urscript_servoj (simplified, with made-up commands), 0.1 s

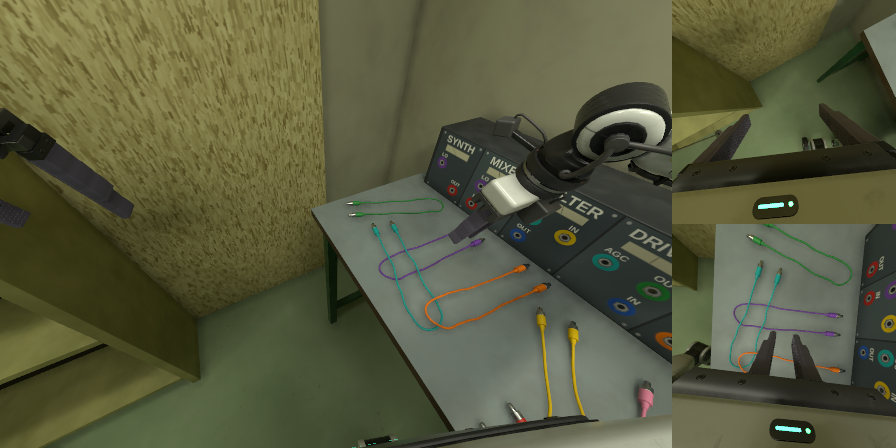R joints 95 78 -84 125 -92 84 -147, 423 -311 131, 29 8 -95, 26 -97 0, 30. L joints 102 68 -68 113 96 -107 46, 434 329 259, 29 0 -96, 0 -100 0, 128. Torso joints 358. Base. Head -8 45. Camera 152 -11 469, 70 -9 -71, -13 -99 0
right: servoj([1.6653, 1.3567, -1.4708, 2.1874, -1.6061, 1.4582, -2.5680])
right: rq_move(196)
left: servoj([1.7801, 1.1833, -1.1783, 1.9759, 1.6691, -1.8694, 0.7988])
left: rq_move(0)
set_torso([0.358])
set_base([0.000, 0.000, 0.0000])
set_head([-0.1345, 0.7873])

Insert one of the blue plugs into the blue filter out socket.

right: servoj([1.6673, 1.3576, -1.4693, 2.1928, -1.6056, 1.4614, -2.5638])
left: servoj([1.7816, 1.1904, -1.1758, 1.9829, 1.6713, -1.8684, 0.7997])
set_base([0.032, -0.002, -0.0716])
